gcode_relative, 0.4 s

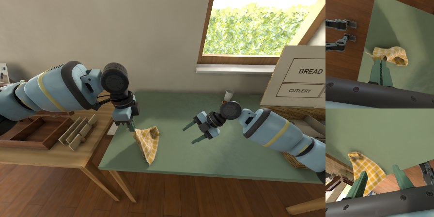R 523 -109 114, -1 63 -78, -66 -58 -47, 60. L 473 141 209, 0 -5 -100, 100 6 -1, 1. Base. Head 3 39. Camera 191 4 542, 78 4 -63, 5 -100 0

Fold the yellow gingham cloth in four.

T1 G91 G1 X-9.2 Y-1.5 Z8.7 A8.4 B9.3 C-5.4 S60.3
T2 G91 G1 X3.9 Y-1.6 Z40.0 A-2.6 B-0.2 C-0.7 S0.0
